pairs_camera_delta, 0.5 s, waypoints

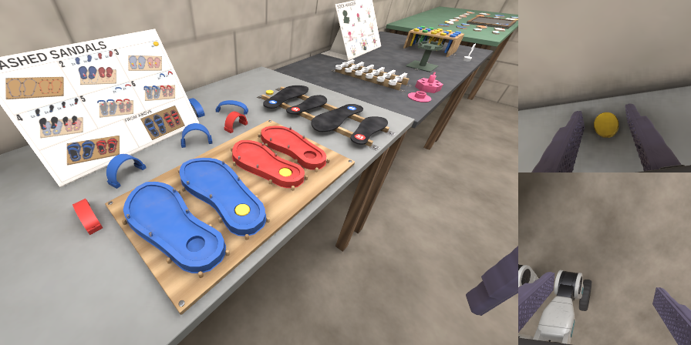R 332 167 286, 0 75 66, 96 18 -20, 128. L -784 -5 635, -47 24 85, 72 -46 52, 54. Base. Camera 435, 0 -75 -66

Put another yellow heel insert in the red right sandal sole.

R: position x=+0 y=+0 z=+0 | L: position x=+0 y=+0 z=+0 rotation rx=+0.0 ry=-0.1 rz=+0.0 grip=-40 | base forward=+0 left=+0 turn_left=+0.0
